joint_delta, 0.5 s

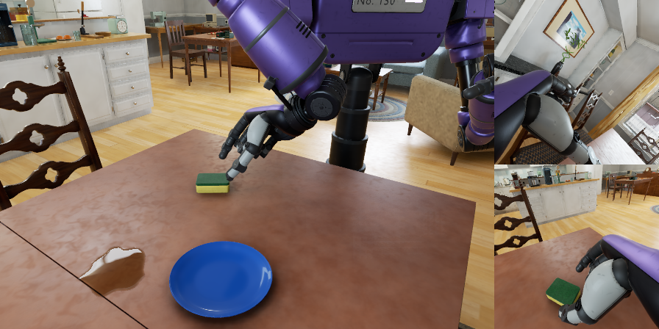R joints -62 139 32 122 -70 92 75, 372 -561 851, 2 -63 -77, -100 -3 0, 68, tips 26 17 218, 26 147 219, 11 76 130, -17 70 116, -37 69 104. L joints 17 13 -29 136 2 -56 94, 663 29 1088, 43 -88 -18, -90 -42 -14, 168, tips 26 18 216, 37 -182 218, 7 -183 219, -22 -184 213, -49 -181 180. Torso joints 406. Camera 1244 -672 1276, -88 17 -44, 19 98 0

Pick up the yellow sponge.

R481488476482465481482496t500504500i500496500m500501500r500500500l500500500
